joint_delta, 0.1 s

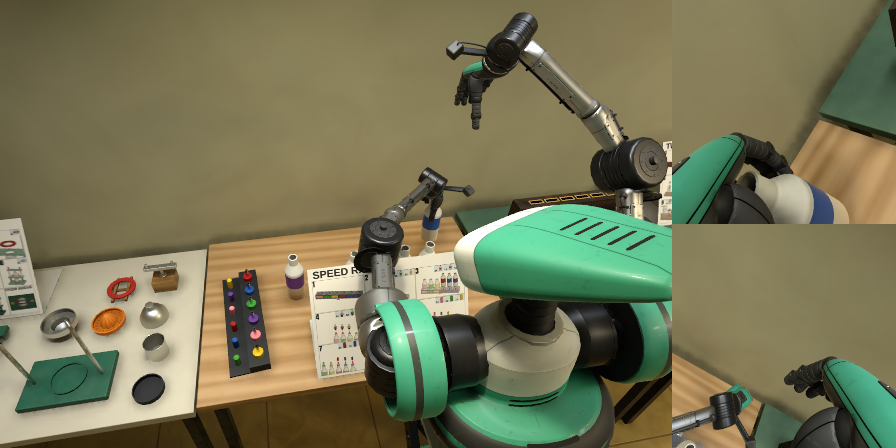R joints 137 17 -78 63 -94 106 -129, 497 -59 606, 0 0 -100, 100 -9 0, 96, tips 15 -12 123, 21 106 124, 4 106 125, -13 107 122, -28 104 102. L joints 93 -4 -95 42 78 -51 24, 661 -101 169, 0 0 -100, -89 45 0, 48, tips 15 -14 124, 24 -77 125, 6 -77 126, -10 -42 56, -22 -42 51. Torso joints 281. Base. Camera -334 378 1049, 74 -12 -66, -16 -99 0

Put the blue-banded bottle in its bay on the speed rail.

R502498501497500501499500 L511547507653445474584485t501475495i499512498m500513497r500498499l501501501 T499 B500500500
